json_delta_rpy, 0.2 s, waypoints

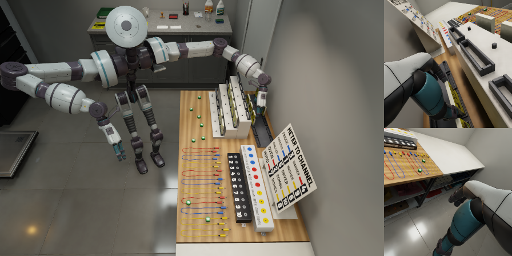R 579 -308 1097, 0 0 -100, 100 0 0, 119, tips 21 -14 152, 30 130 154, 6 130 155. L 640 701 963, -5 -13 -99, -89 46 -2, 44, tips 21 -14 153, 21 -102 155, 9 -54 86. Base. Camera 1521 -386 2194, -58 35 -73, 51 86 1

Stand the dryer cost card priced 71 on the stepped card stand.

{"right": {"position": {"x": -0.2, "y": 0.1, "z": -0.1}}, "left": {"position": {"x": 0.0, "y": 0.0, "z": 0.1}, "grip": 0.25, "thumb": {"thumb_x": 1.1, "thumb_y": -20.5, "thumb_z": -2.1}, "index": {"index_x": 2.2, "index_y": 19.8, "index_z": -2.1}, "middle": {"middle_x": 0.0, "middle_y": -0.2, "middle_z": -2.8}}, "base": {"forward": 0.1, "left": 0.0, "turn_left": 0.0}}
